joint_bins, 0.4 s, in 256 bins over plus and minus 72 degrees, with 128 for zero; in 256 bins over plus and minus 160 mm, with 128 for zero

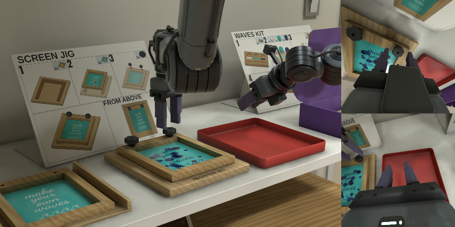R joints 41 46 -102 113 37 -56 -122, 458 -134 124, 78 13 -62, 17 -99 0, 34. L joints 23 -8 -18 70 -3 -94 47, 540 66 81, 0 0 -100, 41 -91 0, 50. Torso joints 687. Base. Camera -548 622 450, 85 -44 -27, -46 -89 -1

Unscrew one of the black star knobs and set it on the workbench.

128 128 128 128 128 128 128 93 130 128 134 124 90 130 76 134 128 128 128 128
